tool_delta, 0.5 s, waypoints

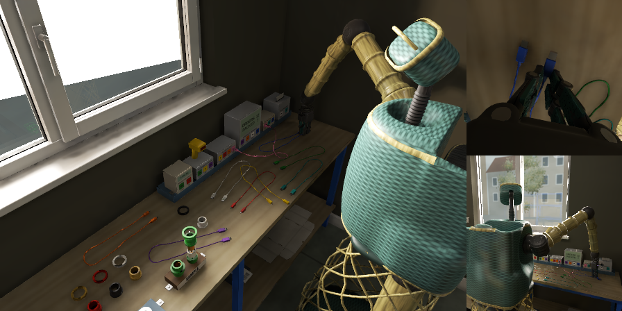R 440 1107 1759, 6 100 4, 57 0 -82, 15. Camera 1162, 0 59 81, 100 -1 0

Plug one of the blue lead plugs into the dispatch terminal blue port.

R460497426505502426485
